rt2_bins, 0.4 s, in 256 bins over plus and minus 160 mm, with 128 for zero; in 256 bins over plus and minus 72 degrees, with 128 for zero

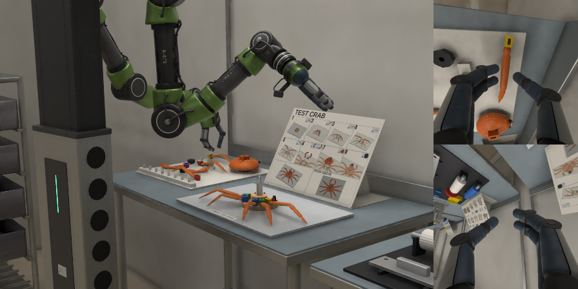R 315 -603 1229, 46 -54 -71, 72 70 -6, 25, tips 0 -21 145, 12 20 147, -12 21 147. L 716 250 951, 15 -5 -99, 97 -17 16, 23, tips 0 21 145, 12 -19 147, -12 -20 147. Base. Camera -1077 -1592 1436, 69 70 -18, 71 -70 -2

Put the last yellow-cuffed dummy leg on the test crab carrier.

0 128 128 128 128 128 128 205 128 128 128 128 128 128 128 128 128 129 126 119 129 129 128 207 128 128 128 128 128 128 128 128 128 128 128 128
